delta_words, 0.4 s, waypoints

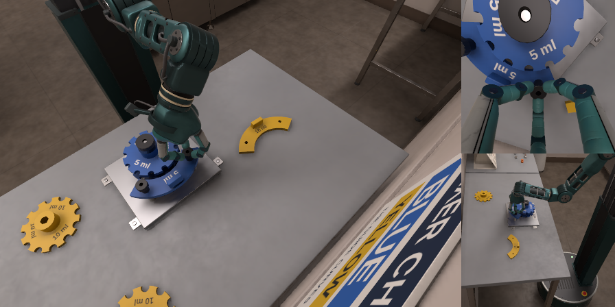R -116 478 303, 0 100 1, 72 -1 70, 18, tips 0 -16 150, 15 9 149, -16 9 151. Base. Camera 575, -3 85 53, 100 3 0

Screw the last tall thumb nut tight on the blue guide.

R up 1 near 1 cw 22 open 2t500499500i501500500m499500500 B500500500
